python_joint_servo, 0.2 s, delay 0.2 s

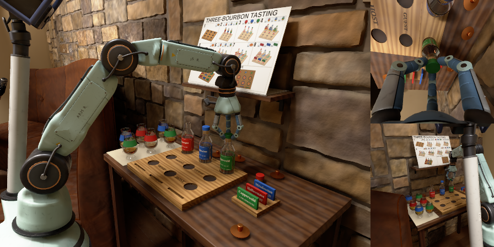R joints 21 21 70 6 74 -2, 527 -181 172, 9 0 -100, 94 -33 8, 24, tips 0 -19 146, 18 10 146, -18 10 146. Torso joints 157. Base. Camera -148 -772 486, 60 75 -29, 78 -63 -1
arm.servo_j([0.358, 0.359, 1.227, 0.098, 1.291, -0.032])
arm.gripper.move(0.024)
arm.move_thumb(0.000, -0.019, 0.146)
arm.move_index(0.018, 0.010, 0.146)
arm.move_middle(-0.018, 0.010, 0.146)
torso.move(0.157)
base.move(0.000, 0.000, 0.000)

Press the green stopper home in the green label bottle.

arm.servo_j([0.358, 0.357, 1.215, 0.097, 1.308, -0.031])
arm.gripper.move(0.009)
arm.move_thumb(0.000, 0.001, 0.136)
arm.move_index(-0.008, -0.003, 0.131)
arm.move_middle(0.009, -0.006, 0.129)
